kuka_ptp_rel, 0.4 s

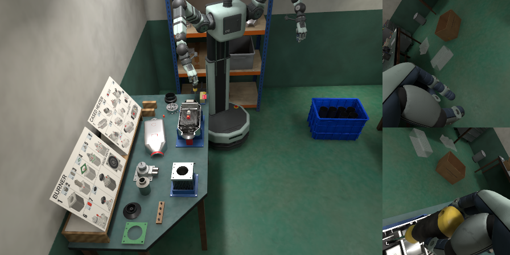R joints 155 38 -21 94 -3 -20 -44, 516 -466 1105, -1 0 -100, 100 7 -1, 22, tips 15 19 104, 19 58 106, 5 51 104, -8 36 47. L joints 170 20 -24 121 -13 -16 -42, 454 330 1151, -1 1 -100, -95 30 1, 5, tips 13 -26 104, 13 -52 106, 5 -36 63, -9 -34 56. Torso joints 820. Base. Camera 1854 -951 2060, -70 23 -68, 38 92 -7

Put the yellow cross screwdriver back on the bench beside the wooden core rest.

R: PTP_REL {A1 0.79, A2 -1.91, A3 0.58, A4 3.05, A5 4.12, A6 4.69, A7 6.72}
R: GRIP(7.1)
L: PTP_REL {A1 0.01, A2 0.08, A3 -0.09, A4 -0.03, A5 -0.03, A6 -0.04, A7 -0.08}
L: GRIP(5.3)
